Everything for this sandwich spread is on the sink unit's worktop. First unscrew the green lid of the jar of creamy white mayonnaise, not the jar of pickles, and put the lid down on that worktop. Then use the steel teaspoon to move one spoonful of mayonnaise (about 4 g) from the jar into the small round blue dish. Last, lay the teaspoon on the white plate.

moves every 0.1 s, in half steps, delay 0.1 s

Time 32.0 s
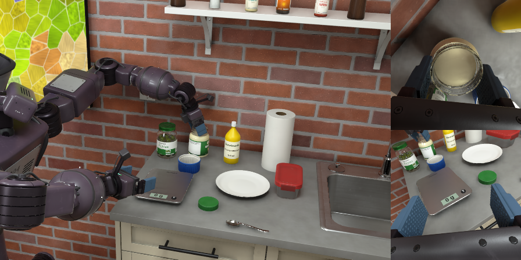C523 R464664557563517576577500436094e414622445 L508678684535593516540500408065e411624702

hold
hold
hold
R500498500
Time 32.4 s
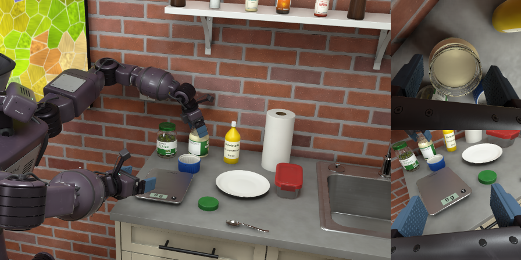C523 R464665557563517576577500436094e414622445 L508678684534593516540501408088e411624702

hold
hold
hold
hold
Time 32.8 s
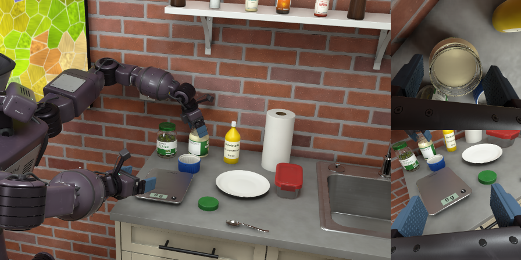C523 R464664557563517576577500436094e414622445 L508678684534593516540501408088e411624702

hold
L501466498
L502436494500500500491
L513428467502502497500
L526446437504504495479
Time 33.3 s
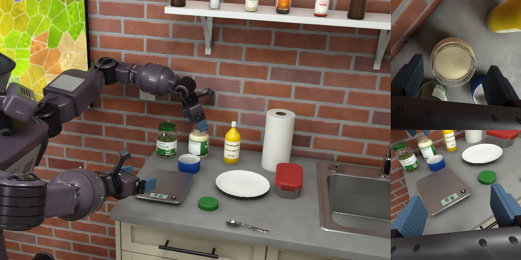C523 R464664557563517576577500436094e414622445 L508670683534593516540501408088e410623702

L539464414505504496500
L543476406505504496482
L541480402505504494500
L539482401505506494490e560494453
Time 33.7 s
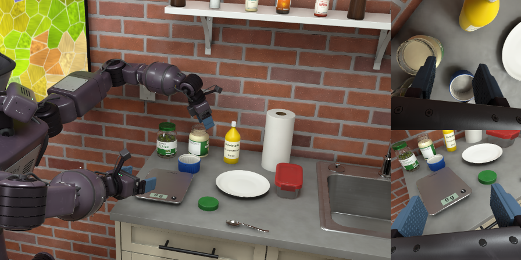C523 R464664557563517576577500436094e414622446 L516663665537591518537503407056e420623696

L539486401505506496500
L540490400505508496493
L540498400502510497500
L537504400501510496496
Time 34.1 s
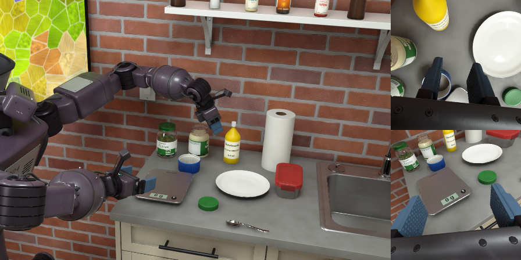C523 R464664557563517576577500436094e414622445 L525661644541589520533506406039e434622685

L536508399501512496500
L534512397500514497497e548502436
L531518398498516499500
L530522399498516499500
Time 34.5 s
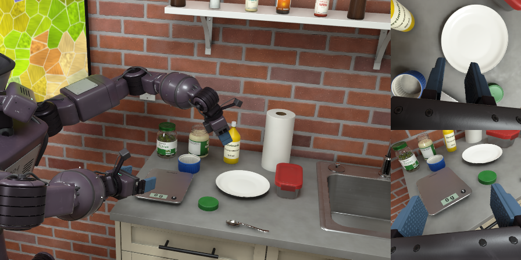C523 R464664557563517576577500436094e414622445 L533663623544588516524506403032e445623672

L530528399500518497500
L530530399500518497500
L527534400497518498500
L525534400497520498500
